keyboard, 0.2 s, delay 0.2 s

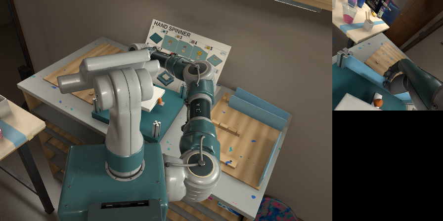R -163 757 968, -4 100 4, -90 -6 43, 0, tips 15 38 124, 24 52 125, 6 52 125, -10 43 56, -22 42 51. Base. Camera 1708, 6 68 73, 100 -9 0

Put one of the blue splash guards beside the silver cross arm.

> thumb -1 -12 4 index 2 7 2 middle 0 6 2
